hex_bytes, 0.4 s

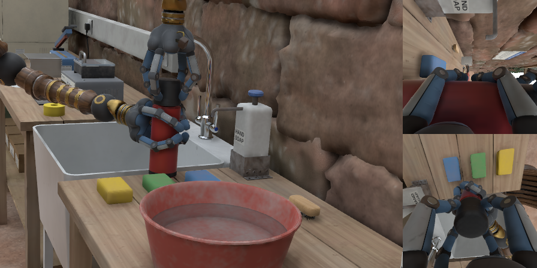R -69 291 1528, -1 100 0, -89 -1 46, 66, tips 0 -43 178, 47 0 178, 0 43 178, -38 0 178. L -25 388 1488, 81 5 -58, 44 -70 56, 17, tips 0 18 171, 19 0 171, -1 -18 171, -16 0 171. Camera 1387, 2 25 97, 100 -7 0

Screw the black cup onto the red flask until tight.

8087F37EF811804E18BD38008008008008008008008008008008008007598227F07C77BB7EBFE181A82A81E7DA88D7E57428117FA83E7577DE
